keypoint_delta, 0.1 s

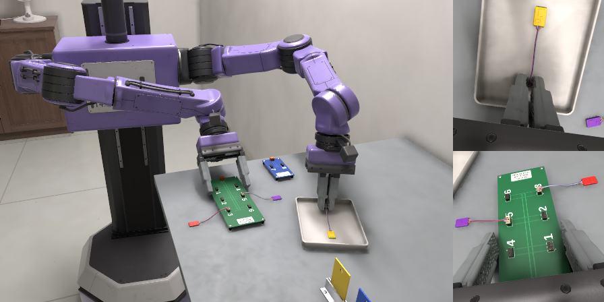R 8 498 752, 24 63 -74, -95 0 -31, 79. L 219 497 686, -2 97 -25, -100 0 8, 9. Camera 519, 1 48 88, 100 -1 0

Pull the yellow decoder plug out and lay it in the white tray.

R501509498489504500508504507 L501502498509499500491499501
